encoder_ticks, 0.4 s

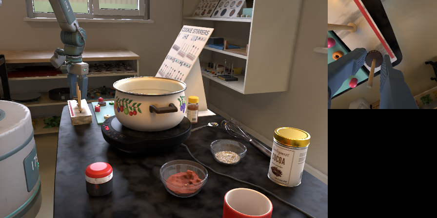R joints -62 43 103 9 32 9, 276 501 60, -6 7 -100, -70 71 9, 34. Torso joints 146. Base. Camera 284 -710 397, 29 90 -32, 95 -30 2
1346,2541,3221,2155,2410,2154,34,146,0,0,2048

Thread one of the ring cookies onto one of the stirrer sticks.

1346,2542,3221,2156,2411,2154,44,146,0,0,2048
